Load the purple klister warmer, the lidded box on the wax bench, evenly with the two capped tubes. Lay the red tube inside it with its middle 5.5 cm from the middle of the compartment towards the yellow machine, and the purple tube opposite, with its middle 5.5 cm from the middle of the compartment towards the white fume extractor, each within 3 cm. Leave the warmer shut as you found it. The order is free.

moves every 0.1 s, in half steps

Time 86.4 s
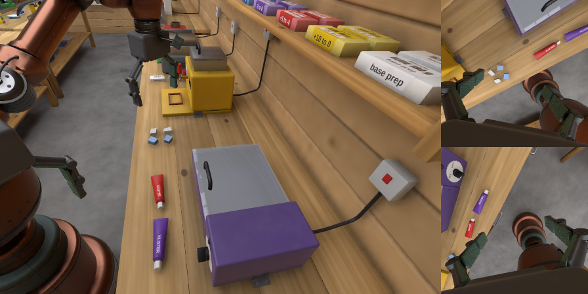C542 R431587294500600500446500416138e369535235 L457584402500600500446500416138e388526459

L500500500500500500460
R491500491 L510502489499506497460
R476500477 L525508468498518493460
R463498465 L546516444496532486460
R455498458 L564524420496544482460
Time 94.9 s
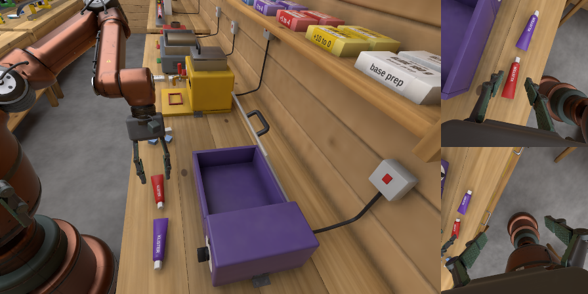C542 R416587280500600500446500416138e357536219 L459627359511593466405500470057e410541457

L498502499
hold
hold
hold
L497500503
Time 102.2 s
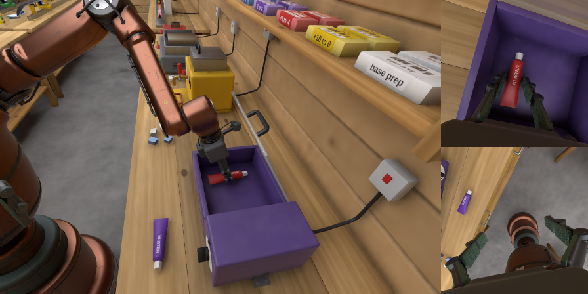C542 R416587280500600500446500416138e357536219 L516638372535593507522500402044e432530415

L492468499
L484436497500502500500
L475400494501516498500
L468382489500532500514
L459382478502548501500
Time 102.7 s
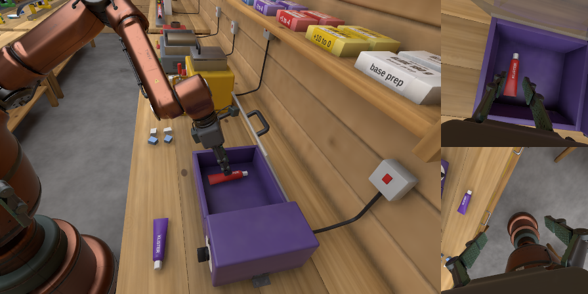C542 R416587280500600500446500416138e357536219 L512622371536593504512499401047e427527422

L451396465502560501500
L440424440502568501500
L430454420502570501500
L424476405500572500500
L422490398500572500500
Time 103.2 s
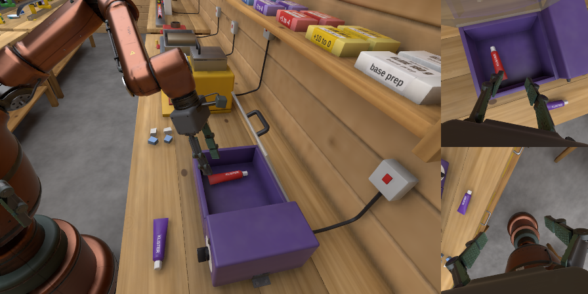C542 R416587280500600500446500416138e357536219 L499610357534593488465500406058e421527433

L421496396499572502500
L421500396499572502500e508494482
L421506396499572502500e513494475
L422516398499572502500e515494467
L425530401500572500500e520496458
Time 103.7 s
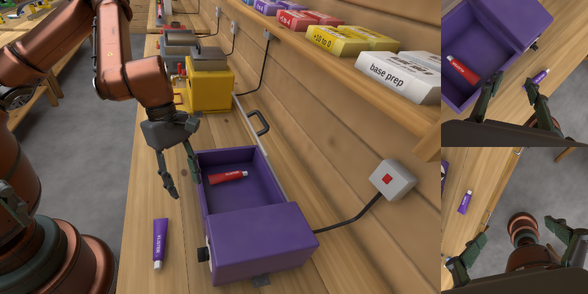C542 R416587280500600500446500416138e357536219 L483611336523593473424500435058e423525429

L428546405500572500500
L434564413497572501500
L441574424497570501500
L451572437497558501500
L461560451497544501500
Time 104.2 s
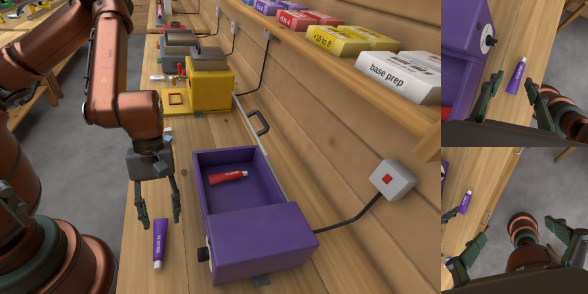C542 R416587280500600500446500416138e357536219 L471624320508594466403500477058e428526418

L476540471498526499500
L488520485
L495506496
L498500499500502500500
hold
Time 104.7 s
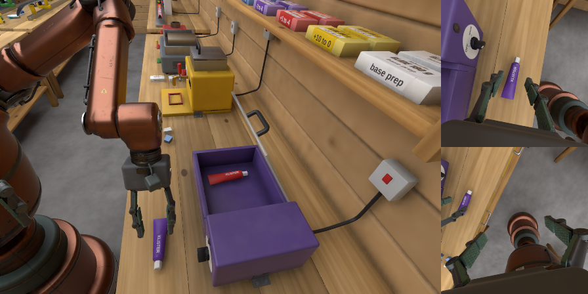C542 R416587280500600500446500416138e357536219 L469628317506593464401500485058e430527414

hold
hold
L502516501500500500494
L502536501
L502556501
L502564501
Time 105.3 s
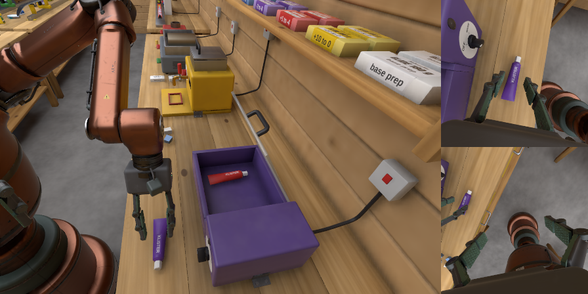C542 R416587280500600500446500416138e357536219 L469632317505593465401500486052e432528412

L500560500
L500548500
L499530502
hold
L498504499
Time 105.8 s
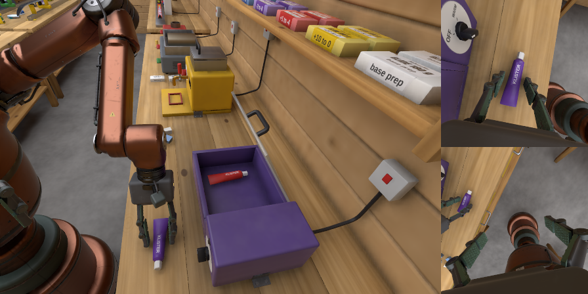C542 R416587280500600500446500416138e357536219 L469641317505593465401500486052e434530409

hold
hold
L500500500
L500500500500500500476
hold
hold
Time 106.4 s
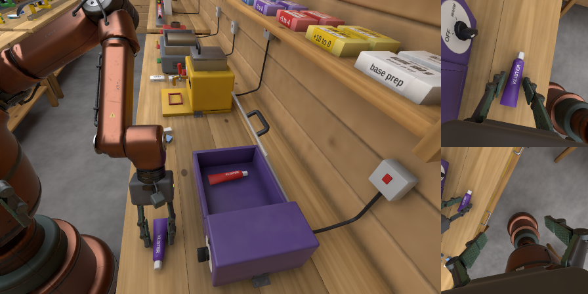C542 R416587280500600500446500416138e357536219 L469641317505593464401500486044e434530409

hold
hold
hold
L500494500
L499472502500498500497
L499444502500492500500
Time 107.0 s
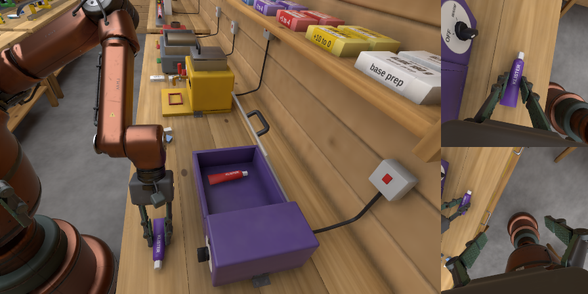C542 R416587280500600500446500416138e357536219 L469640317505593465401500485030e434530409

L499420504500474500500
L497406508500454500500e465460529
L497404509500440500500e467468535
L498404512500434500500e470474534
L503404516500432500500e470474528
